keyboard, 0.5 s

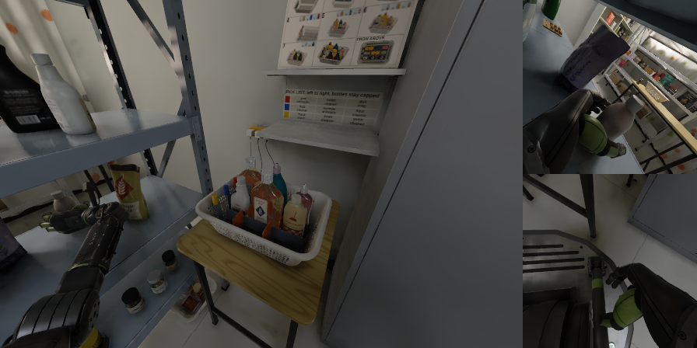R 178 967 -32, -44 82 -36, 34 53 78, 55, tips 15 12 124, 24 82 125, 6 82 125, -10 40 66, -21 39 59. L -681 416 472, -71 23 67, 69 0 72, 77, tips 15 -1 125, 21 -93 126, 4 -93 125, -12 -94 122, -28 -95 107. Base. Head -7 30. Camera 1286, 0 50 87, 100 0 0

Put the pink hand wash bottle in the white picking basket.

L> x8 thumb 0 -3 0 index 0 4 0 middle 0 6 -1 ring 0 5 1 little 0 11 2
